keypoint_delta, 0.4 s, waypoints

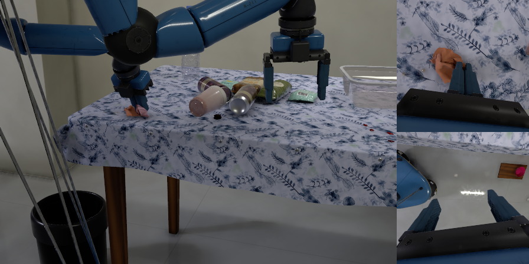R 197 238 878, 7 99 7, 100 -7 -3, 94. L -155 374 1208, 20 89 41, 90 0 -43, 6. Camera 1145, 0 34 94, 100 -1 0

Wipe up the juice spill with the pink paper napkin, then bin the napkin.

R500500500 L493501507495499502503499498
